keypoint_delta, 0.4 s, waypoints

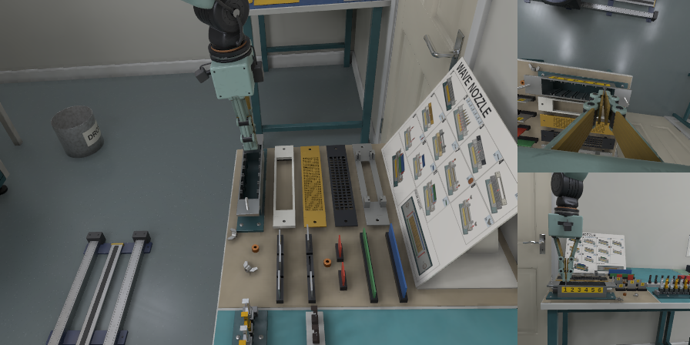R -81 670 854, 7 100 -1, 4 0 100, 2. Camera 766, -6 67 74, 100 9 0

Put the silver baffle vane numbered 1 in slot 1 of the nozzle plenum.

R512526499485500505484500496
